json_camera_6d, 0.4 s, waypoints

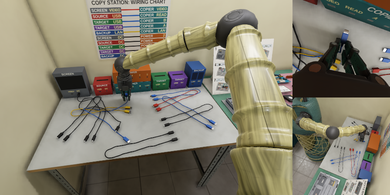R -123 -8 886, -2 68 74, 99 -9 11, 15. Base. Head -18 40. Camera 1412, 0 -77 -64
{"arm": {"position": [-0.123, -0.008, 0.886], "rotation": [-0.138, -0.733, 0.666, 0.990, -0.085, 0.111], "gripper": 0.015}, "base": [0.000, 0.000, 0.000], "head": [-0.320, 0.699]}

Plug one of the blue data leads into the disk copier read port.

{"arm": {"position": [-0.125, -0.016, 0.895], "rotation": [-0.139, -0.733, 0.666, 0.990, -0.086, 0.112], "gripper": 0.005}, "base": [0.000, 0.000, 0.000], "head": [-0.320, 0.699]}
